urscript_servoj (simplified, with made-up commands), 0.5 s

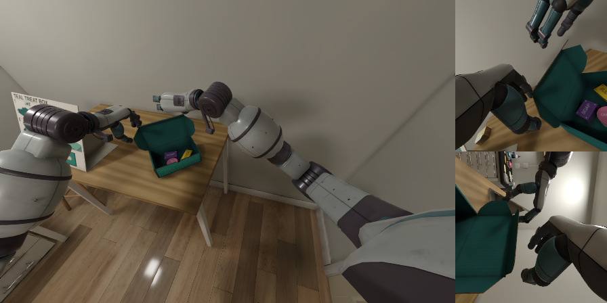R joints 65 30 -31 115 37 -51 -44, 821 -60 262, 87 0 -49, 16 95 28, 50, tips 21 23 153, 30 93 155, 6 93 155. L joints 68 36 -32 108 43 -65 7, 818 126 188, 35 -9 -93, -77 54 -34, 50, tips 21 -23 154, 30 -93 155, 6 -93 154. Torso joints 447. Base. Head -24 46. Camera 206 -33 583, 64 -28 -72, -40 -91 0
right: servoj([1.1313, 0.5293, -0.5371, 2.0076, 0.6483, -0.8858, -0.7622])
right: rq_move(148)
right: set_thumb([0.021, 0.023, 0.153])
right: set_index([0.030, 0.093, 0.155])
right: set_middle([0.006, 0.093, 0.155])
left: servoj([1.1948, 0.6219, -0.5643, 1.8916, 0.7421, -1.1322, 0.1208])
left: rq_move(147)
left: set_thumb([0.021, -0.023, 0.154])
left: set_index([0.030, -0.093, 0.155])
left: set_middle([0.006, -0.093, 0.154])
set_torso([0.447])
set_base([0.000, 0.000, 0.0000])
set_head([-0.4169, 0.8027])

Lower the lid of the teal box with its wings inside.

right: servoj([1.1952, 0.4710, -0.4188, 1.8876, 0.7884, -1.1502, -0.4436])
right: rq_move(149)
right: set_index([0.031, 0.093, 0.155])
left: servoj([1.1883, 0.6222, -0.5651, 1.8901, 0.7387, -1.1243, 0.1193])
